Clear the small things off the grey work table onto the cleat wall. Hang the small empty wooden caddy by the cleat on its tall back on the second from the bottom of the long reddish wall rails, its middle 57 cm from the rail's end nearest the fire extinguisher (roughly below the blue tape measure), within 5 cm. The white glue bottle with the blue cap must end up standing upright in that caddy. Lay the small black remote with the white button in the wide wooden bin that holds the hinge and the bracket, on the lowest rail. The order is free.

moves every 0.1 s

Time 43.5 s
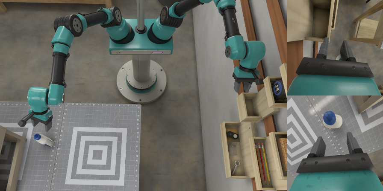C567 R375778326482587454407500537062 L619745361499584446400501502036

R496502482
R495503479
R494503479
R495503483
R496502489
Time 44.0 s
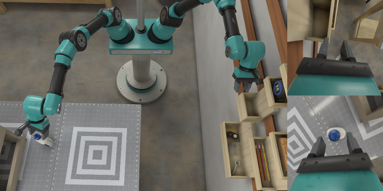C567 R372779315482587454407500537062 L619745361499584446400501502036

R498502493
hold
R500500499
R500500499500500500460
R500500499500500500460
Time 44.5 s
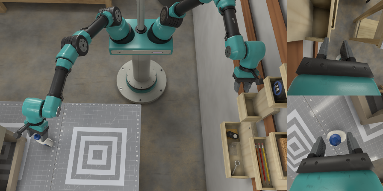C567 R371780313482587454407500537060 L619745361499584446400501502036

R500500500500500500460
R500500500500500500460
R500500500500500500460
R500500500500500500467
hold
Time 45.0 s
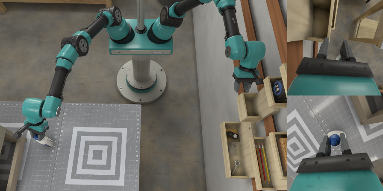C567 R371780313482587454407500537029 L619745361499584446400501502036

hold
R500499500
R500496501
R501491503
R502484505
R502481506
R502482505
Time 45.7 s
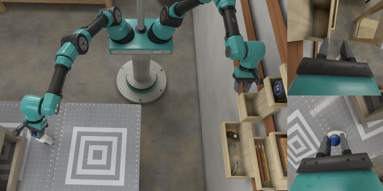C567 R372774315482587454407500537029 L619745361499584446400501502036

R501487504
R501494502
hold
hold
hold
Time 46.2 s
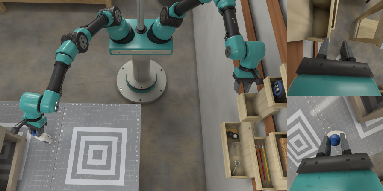C567 R372771316482587454407500537029 L619745361499584446400501502036

R504499501499499501500
R511499502499498501500
R520498503500496500500
R529499503501494499500
R539498506500492500500
